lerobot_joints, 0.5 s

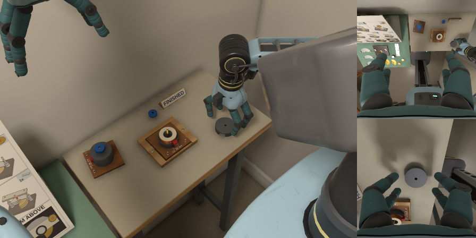R joints 55 59 -66 112 -109 90 46, 431 -247 48, 0 0 -100, -100 -6 0, 69, tips 19 -42 131, 19 43 131, -19 42 131, -19 -43 131. L joints 132 14 -100 58 -55 111 -43, 485 85 446, 0 0 -100, 0 -100 0, 112, tips 19 66 131, 19 -66 131, -19 -66 131, -19 66 131. Torso joints 727. Base. Camera 46 187 765, 51 -36 -78, -62 -78 -4
{"right_j1.pos": 54.5, "right_j2.pos": 59.3, "right_j3.pos": -66.2, "right_j4.pos": 112.2, "right_j5.pos": -109.1, "right_j6.pos": 89.6, "right_j7.pos": 45.5, "right_grip.pos": 62, "right_thumb_x.pos": 18.7, "right_thumb_y.pos": -42.4, "right_thumb_z.pos": 131.1, "right_index_x.pos": 18.6, "right_index_y.pos": 42.7, "right_index_z.pos": 131.3, "right_middle_x.pos": -18.6, "right_middle_y.pos": 42.4, "right_middle_z.pos": 131.2, "right_ring_x.pos": -18.6, "right_ring_y.pos": -42.7, "right_ring_z.pos": 131.3, "left_j1.pos": 131.8, "left_j2.pos": 13.8, "left_j3.pos": -100.4, "left_j4.pos": 58.1, "left_j5.pos": -54.8, "left_j6.pos": 111.1, "left_j7.pos": -42.7, "left_grip.pos": 100, "left_thumb_x.pos": 18.6, "left_thumb_y.pos": 66.1, "left_thumb_z.pos": 131.0, "left_index_x.pos": 18.6, "left_index_y.pos": -66.1, "left_index_z.pos": 131.0, "left_middle_x.pos": -18.6, "left_middle_y.pos": -66.1, "left_middle_z.pos": 131.0, "left_ring_x.pos": -18.6, "left_ring_y.pos": 66.1, "left_ring_z.pos": 131.0, "t1.pos": 726.9, "forward.pos": 0.0, "left.pos": 0.0, "turn_left.pos": 0.0}

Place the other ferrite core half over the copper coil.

{"right_j1.pos": 52.3, "right_j2.pos": 57.8, "right_j3.pos": -67.9, "right_j4.pos": 109.5, "right_j5.pos": -111.8, "right_j6.pos": 86.4, "right_j7.pos": 44.1, "right_grip.pos": 47, "right_thumb_x.pos": 18.7, "right_thumb_y.pos": -33.4, "right_thumb_z.pos": 131.2, "right_index_x.pos": 18.6, "right_index_y.pos": 34.3, "right_index_z.pos": 131.3, "right_middle_x.pos": -18.6, "right_middle_y.pos": 34.0, "right_middle_z.pos": 131.2, "right_ring_x.pos": -18.6, "right_ring_y.pos": -34.4, "right_ring_z.pos": 131.3, "left_j1.pos": 131.8, "left_j2.pos": 13.8, "left_j3.pos": -100.4, "left_j4.pos": 58.1, "left_j5.pos": -54.8, "left_j6.pos": 111.1, "left_j7.pos": -42.7, "left_grip.pos": 100, "left_thumb_x.pos": 18.6, "left_thumb_y.pos": 66.1, "left_thumb_z.pos": 131.0, "left_index_x.pos": 18.6, "left_index_y.pos": -66.1, "left_index_z.pos": 131.1, "left_middle_x.pos": -18.6, "left_middle_y.pos": -66.1, "left_middle_z.pos": 131.0, "left_ring_x.pos": -18.6, "left_ring_y.pos": 66.1, "left_ring_z.pos": 131.0, "t1.pos": 726.9, "forward.pos": 0.1, "left.pos": 0.0, "turn_left.pos": 0.0}
